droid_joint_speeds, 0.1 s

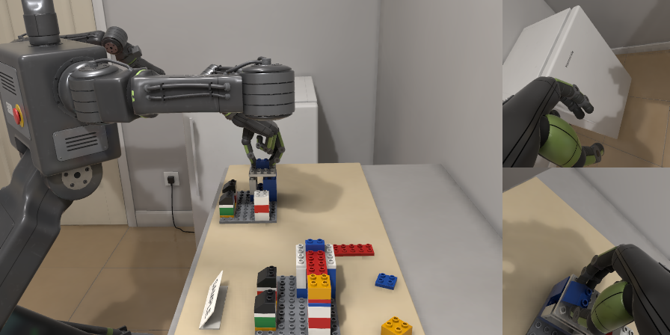R joints 94 56 -100 135 53 -102 117, 408 -252 910, 0 -1 -100, 77 -64 1, 26, tips 16 25 124, 24 66 125, 7 65 126, -10 43 56, -22 42 51. L joints 91 82 -83 132 66 -72 54, 418 302 972, 0 1 -100, -100 -1 0, 42, tips 15 -18 124, 23 -75 125, 6 -75 125, -10 -40 66, -22 -39 59. Torso joints 374. Base. Camera -263 -1088 1312, 56 74 -36, 78 -62 -5

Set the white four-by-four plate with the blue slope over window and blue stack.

[-0.04, 0.01, -0.02, 0.01, -0.05, 0.01, 0.02, 0.89, 0.000, 0.000, 0.000, 0.000, 0.000, 0.000, 0.000, 0.000, 0.000, 0.000, 0.000, 0.000, 0.000, 0.000, 0.000, 0.00, 0.00, 0.00, 0.00, 0.00, 0.00, 0.00, 0.57, 0.000, 0.000, 0.000, 0.000, 0.000, 0.000, 0.000, 0.000, 0.000, 0.000, 0.000, 0.000, 0.000, 0.000, 0.000, 0.000, 0.000, 0.000, 0.00]
